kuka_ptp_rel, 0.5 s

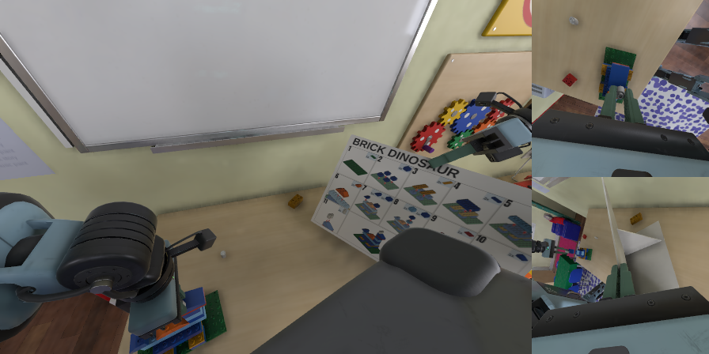R joints 145 117 -90 101 -54 98 -15, 289 -553 320, 43 59 -68, 32 -81 -50, 3. L joints 123 24 -97 126 -86 82 8, 340 56 175, -1 0 -100, -100 6 1, 14. Torso joints 427. Base. Camera 178 -40 565, 67 -36 -65, -47 -88 0

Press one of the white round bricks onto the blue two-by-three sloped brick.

R: PTP_REL {A1 -0.02, A2 -0.18, A3 -0.06, A4 -0.08, A5 -0.01, A6 -0.10, A7 0.06}
R: GRIP(0.0)
L: PTP_REL {A1 -1.13, A2 0.11, A3 -0.99, A4 -0.03, A5 -1.66, A6 -0.58, A7 -0.04}
L: GRIP(0.5)
